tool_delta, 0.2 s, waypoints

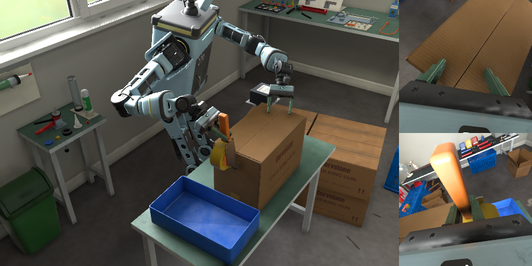R 76 871 1222, 75 41 -52, -61 13 -78, 22. L 347 983 1571, -15 73 -66, -97 0 23, 87. Base. Camera 1293, -2 57 82, 100 3 0

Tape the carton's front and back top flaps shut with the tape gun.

R505493504501500502478 L494501505499499499500 B500501500
